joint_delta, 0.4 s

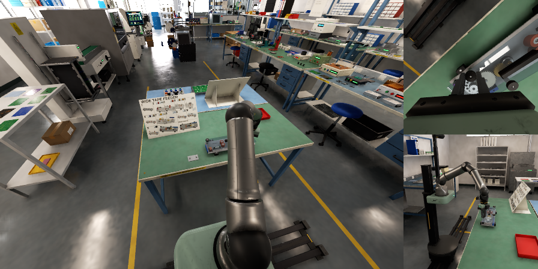R joints 11 58 -34 76 35 55 161, 583 -320 873, 1 0 -100, 54 84 0, 25. Torso joints 552. Base. Camera 13 132 1567, 70 -16 -70, -22 -98 0

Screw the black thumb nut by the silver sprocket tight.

R506499511497485501453514 B500500500
